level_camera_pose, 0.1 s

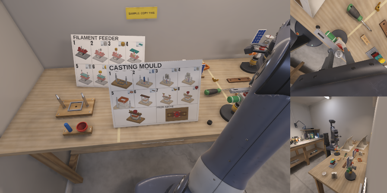R 453 404 437, 1 100 1, 37 -1 93, 35. Base. Head -5 47. Camera 1510, 0 73 68, 100 0 0
R613601359501600501537499593035 B500500500 E500500

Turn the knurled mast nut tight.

R613601359500600501490499600035
